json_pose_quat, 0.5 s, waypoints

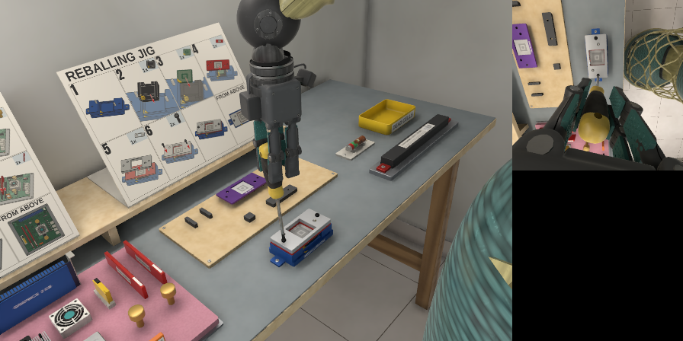R 508 13 207, 0 1 -100, -97 22 0, 31. Camera 32 380 570, 70 -48 -53, -60 -79 -9
{"arm": {"position": [0.508, 0.013, 0.207], "rotation": [0.005, -0.623, 0.782, 0.004], "gripper": 0.031}}

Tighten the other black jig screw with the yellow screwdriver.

{"arm": {"position": [0.507, 0.012, 0.213], "rotation": [0.003, -0.861, 0.508, 0.004], "gripper": 0.023}}
